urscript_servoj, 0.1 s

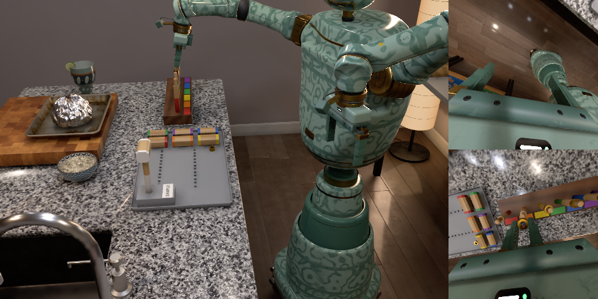R joints 108 70 -92 95 124 -111 77, 488 -442 228, 19 -6 -98, -28 -96 1, 20. L joints 18 135 -13 127 153 -81 41, 296 402 273, 0 0 -100, 0 -100 0, 110. Torso joints 385. Base. Camera 870 1189 837, -28 -81 -52, -94 34 -2
servoj([1.8826, 1.2247, -1.6050, 1.6629, 2.1589, -1.9445, 1.3435]) # right
rq_move(209) # right
servoj([0.3163, 2.3597, -0.2344, 2.2138, 2.6648, -1.4222, 0.7235]) # left
rq_move(0) # left
set_torso([0.385])
set_base([0.000, 0.000, 0.0000])

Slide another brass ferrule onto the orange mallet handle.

servoj([1.8437, 1.2167, -1.6040, 1.6475, 2.1177, -1.8938, 1.3123]) # right
rq_move(255) # right
servoj([0.3192, 2.3600, -0.2363, 2.2152, 2.6649, -1.4224, 0.7232]) # left
